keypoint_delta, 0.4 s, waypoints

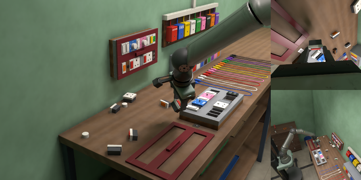R 160 454 956, 6 88 48, -33 -44 84, 44. Base. Camera 546, 0 39 92, 100 1 0

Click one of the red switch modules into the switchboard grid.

R567511509587449542552484507 B500501500
